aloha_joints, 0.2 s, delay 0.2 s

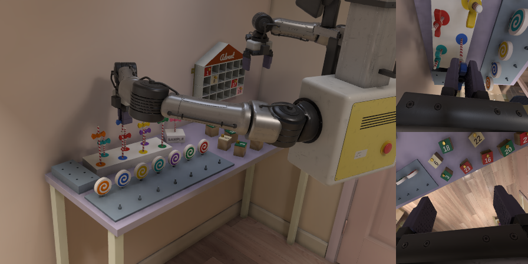R joints 113 20 -94 84 -69 96 -116, 544 -59 348, 0 0 -100, 0 -100 0, 94. L joints 105 63 -109 80 98 -86 -64, 553 501 189, 1 0 -100, -98 -19 -1, 14. Torso joints 339. Base. Camera -728 986 764, 78 -48 -41, -50 -86 7
[1.839, 1.108, -1.899, 1.396, 1.703, -1.499, -1.120, 0.15, 1.967, 0.353, -1.642, 1.457, -1.208, 1.679, -2.031, 1.00, 0.339, 0.000, 0.000, 0.000]

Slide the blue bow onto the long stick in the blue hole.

[1.778, 1.104, -1.897, 1.382, 1.706, -1.451, -1.130, 0.11, 1.967, 0.353, -1.642, 1.457, -1.208, 1.679, -2.031, 1.00, 0.339, 0.000, 0.000, 0.000]
